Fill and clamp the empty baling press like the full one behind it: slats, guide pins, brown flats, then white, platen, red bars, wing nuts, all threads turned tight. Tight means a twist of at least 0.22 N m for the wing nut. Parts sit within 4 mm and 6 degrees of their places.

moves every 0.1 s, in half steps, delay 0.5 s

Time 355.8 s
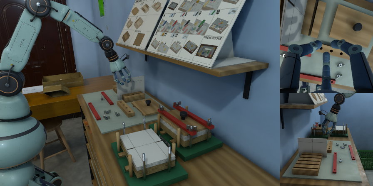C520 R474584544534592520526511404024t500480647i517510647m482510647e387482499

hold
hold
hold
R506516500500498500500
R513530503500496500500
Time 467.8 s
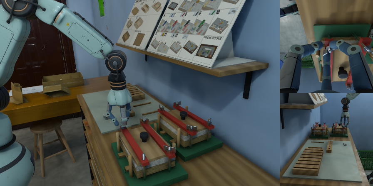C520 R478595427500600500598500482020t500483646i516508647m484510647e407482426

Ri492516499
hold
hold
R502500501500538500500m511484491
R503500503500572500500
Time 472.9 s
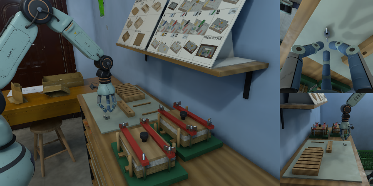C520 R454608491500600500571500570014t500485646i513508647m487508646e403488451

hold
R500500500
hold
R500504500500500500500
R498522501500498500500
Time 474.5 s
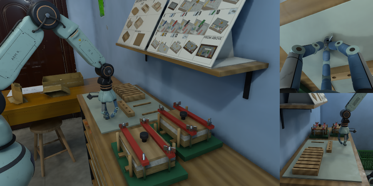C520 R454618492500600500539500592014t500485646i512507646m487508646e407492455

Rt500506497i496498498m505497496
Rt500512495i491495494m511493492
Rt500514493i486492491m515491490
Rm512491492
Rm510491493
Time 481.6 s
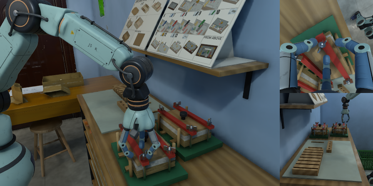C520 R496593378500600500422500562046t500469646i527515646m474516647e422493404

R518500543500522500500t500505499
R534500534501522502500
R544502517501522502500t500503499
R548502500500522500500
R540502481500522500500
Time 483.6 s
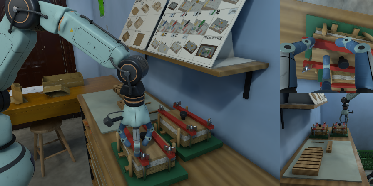C520 R497593389500600500501500600049t500464648i527516646m474516647e421492409

R514500461499524498500
R497500459499524498500t500498500
R480502464500522500500t500496501m497497500
R469504475500522500500t500495501m497498500
R466502497500524500500t500493502
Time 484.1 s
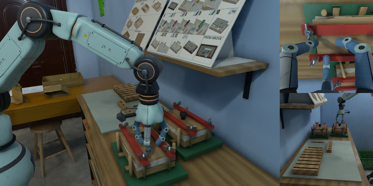C520 R507594387499600500520500598043t500473646i527516646m474516647e429499407

R467500515500524500500t500494501
R479500528500524500500t500495501
R493500537501522502500
R512500536501522502500t500501500
R529500530500524500500t500503500
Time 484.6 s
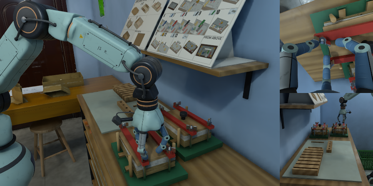C520 R502594380500600500541500591045t500471646i527516646m473516646e426497404

R541502514500524500500t500505499
R547502498500524500500t500506499
R542502479500522500500t500507499
R534502464499522498500t500506499m495503502
R517504456500522500500m495504502
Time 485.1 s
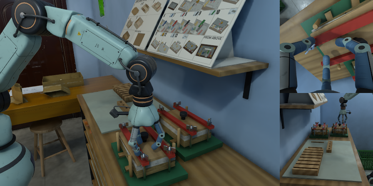C520 R502594388500600500560500580050t500463648i527516646m473515646e426496408

R498502455500522500500m499501501
R480500462499522498500
R468500473499522498500t500497501
R463500491500522500500t500495501
R465500507501524502500t500493501
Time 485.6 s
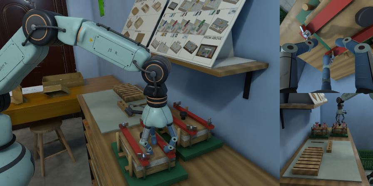C520 R511594381499600500578500563044t500473646i527516646m473516647e432504404

R475502523501524502500t500493502
R488500534500522500500t500494501
R508500537498522501500t500496501
R525500531500524500500t500499500
R538502517500524500500t500502500
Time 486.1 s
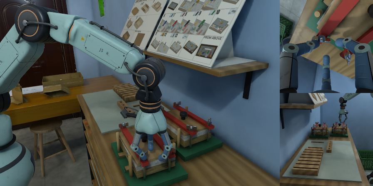C520 R504594377500600500589500546044t500472646i527516646m473515647e428499403

R541502499500522500500t500504499
R539502481500522500500t500506499
R530502465500524500500t500507499
R515502455500524500500t500508498
R497500451499522498500
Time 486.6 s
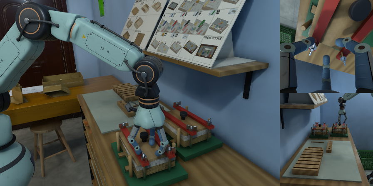C520 R507594384500600500597500526050t500463648i527516646m473515647e429500406

R482500455499522498500t500504499i495503500
R470502465500524500500i494507500
R461502486500522500500t500498501i498502500
R459498503500520500500t500503502i494498500m506497500
R476484502498512501500t500508502i490494500m511494500
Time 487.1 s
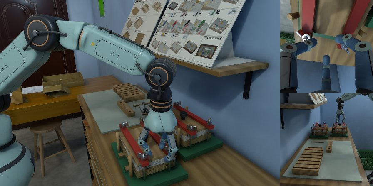C520 R512594376500600500600500504046t500471646i532510646m473515647e433506401

R493470498498504501500t500501502i490494500m511494500
R490470501t500504501i496497500m505497500
R479478508t500502500i496497500m504498499
R473486514t500506498i495497498m506496497
R474494513t500501500i497498500m502499500
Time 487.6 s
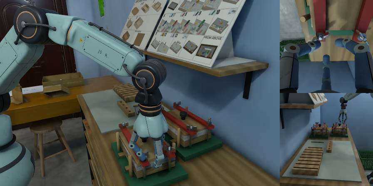C520 R504592372500600500599500485029t500481647i521512647m480512647e428500400

R486498508
hold
hold
hold
R496512507500484500500
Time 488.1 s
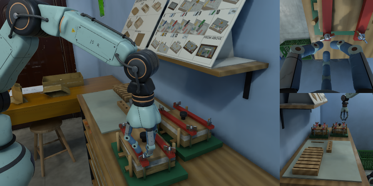C520 R499588374500600500599500485016t500484646i514508646m486508646e423494402

R493524514500470500500
R495532512500478500500
R497534505500498500500
R499522504500540500500
R500506506500582500500
R502500508500600500500
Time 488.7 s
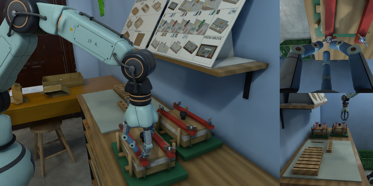C520 R498589376500600500600500493018t500483647i515508647m485509647e423494403

R504502507500602500500i500502500
R505502505500604500500
R505500505498604501500i499504501m501498499
R505500505498604501500i499505501m501497499
R507502502499596498500m501497498
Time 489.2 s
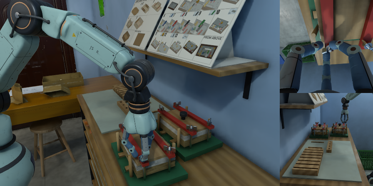C520 R498595378500600500592500460018t500483647i515506646m485510647e424495404

R504502499499562498500i498506500m502495498
R500500500500524500500i498507500
Rm503494498
R499500498i498508501m503493498
R499500498500508500500i498509501m503492498
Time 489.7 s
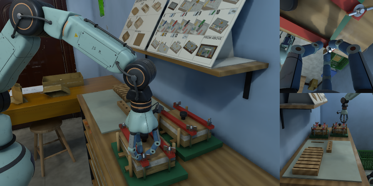C520 R499595379500600500519500402020t500483647i516505647m484512648e425496404

R502500499500542500500
R506500498500572500500i497510501m503492498
R504502499500554500500i497511500m503491497
R500502500500522500500
Ri497512501m504490497
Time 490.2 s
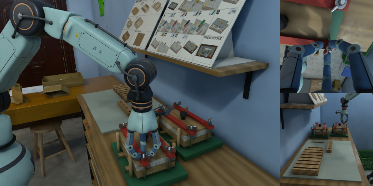C520 R500595379500600500499500400019t500483647i516505646m484511647e425496404

R499500498i496513501m504490497
R499500498500504500500m504489497
R501500498500528500500i496513501m504489496
R503500497500554500500i496514501m505489496
R503500497500566500500m505488496
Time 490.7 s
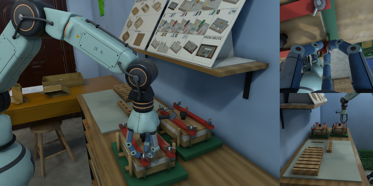C520 R501595379500600500464500407019t500483647i516506646m484511647e426496404

R503500497500566500500m505488495
R501502498500542500500i495515500m505487495
Rm506487495
Ri495516500m506486495
R498500501i495517500
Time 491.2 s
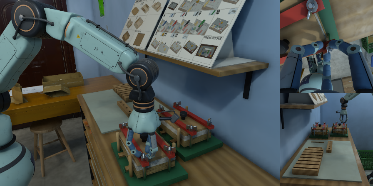C520 R501595379500600500441500419019t500483647i516506647m484511647e426497404

R498500501500508500500m507485494
R499500498500532500500i495517500
R501500498499556498500i495518500
R501500496499568498500m507484494
R501500496500566500500i494519500
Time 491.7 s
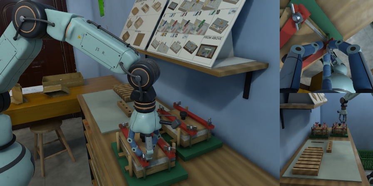C520 R502595379500600500424500435019t500483647i515506646m484511647e427497404

R499500498500544500500m508483493
Ri494520500
Ri494521500
Rm509481492
R498500501500510500500i494522500
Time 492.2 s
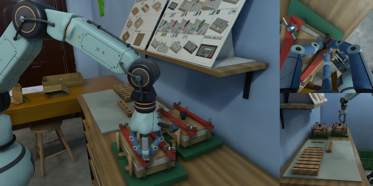C520 R502595378500600500405500469019t500483647i516506646m484511647e427498403

R499500498500542500500
R499500496500570500500i493522499m509480491
R499500498500554500500i493523499
R498500501m510479490
Ri493524499
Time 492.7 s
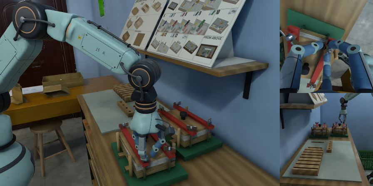C520 R502595378500600500402500482019t500483647i515506646m484511647e427498403

Rm510478490
R499500502499500498500t500496499i497527499m507480490
R497500505499478498500t500496500i497528499m506480490
R497500505500450500500i498529499
R496500507500422500500
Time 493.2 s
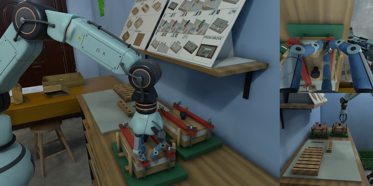C520 R502595377499600500401499514019t500483647i515506646m484511647e427498403

R496494507500406500500t500501500i500513502m503491497
R495472505500420500500t500507497i495497498m508497497
R497452503502442499500t500516492i482483490m518497492
R498450501500444500500t500523487i472476479m526493484
R499466498500436500500i479483484m520492487
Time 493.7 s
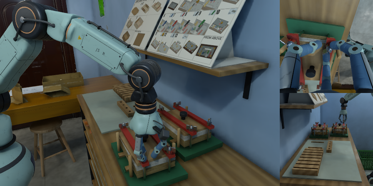C520 R502595378500600500401500486022t500480647i514511645m484507645e427498403

R501476498499432498500t500490505i511504506m490508507
R499482498499430498500t500492504i508502505m494507506
R498488499498430501500t500492504i511504505m491508506
R499492498498430501500i506503503
R501494498499430498500
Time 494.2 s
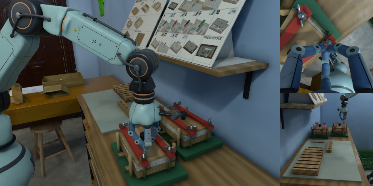C520 R502586378500600499437500422000t500492641i504504640m494500639e424494404

R499496496500430500500i501501501
R499496496498430501500i499500500
R499498496498430501500i499500500
R499500496500430500500
R499500496500430500500
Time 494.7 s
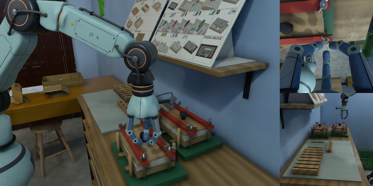C520 R502583378502600499498499400018t500483646i515508646m485508646e422493405

R501500496500430500500
R501502496500430500500
R501502496499430502500
R499502496499430502500
R499504496500430500500
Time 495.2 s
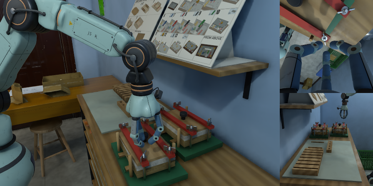C520 R501582377503600499555498417019t500483646i515509647m485509646e421492404

R499506496500430500500
R501508496499430502500
R501510496499430502500
R501514498501430502500
R499516498501432502500
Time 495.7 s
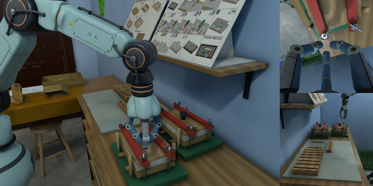C520 R501582376502600500595498469019t500483646i515509647m485509646e422493403

R499516498499444502500
R499514498499460502500
R500508500500480500500
R500502500500494500500
hold
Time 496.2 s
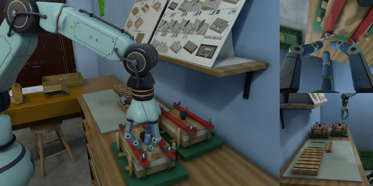C520 R501585375501600500594499534019t500483646i515509647m485509646e424495402

hold
R490514503
R481528507
R487534506
R495532503500506500500
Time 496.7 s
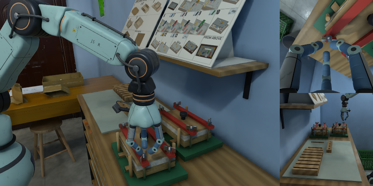C520 R501588374500600500583500556019t500483646i515509647m485509646e425496402

R497520503500542500500
R497506505500580500500
R498500507500596500500
R500502506500598500500
R500502506498598501500
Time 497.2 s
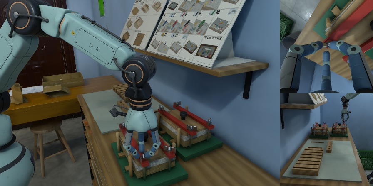C520 R499593375500600500583500556019t500483646i515509647m485509646e425496403

R502502506498592501500m501498500
R503502503500560500500i499507501m502494499
Ri499511502m503493499
Ri499514503m502488498
Ri499516503m502486498
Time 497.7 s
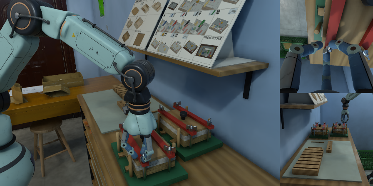C520 R498595377500600500597500474021t500483646i517501646m484513647e424495403

Ri499518503m503485497
R502502499500504500500i499519503m503484497
R502502499500506500500i499521503m503483496
R502502499500506500500i499523504m504481496
R502502499500506500500i500525504m504480496
Ri500526504m504478495
